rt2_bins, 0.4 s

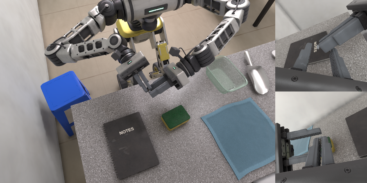R 503 -201 132, 96 20 -21, 11 -92 -38, 5. L 518 -187 126, 11 -92 -38, -81 14 -57, 38. Camera 807 -338 691, -47 16 -87, 34 94 -2

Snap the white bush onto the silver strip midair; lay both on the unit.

0 128 128 128 128 128 128 255 127 131 130 128 128 128 167
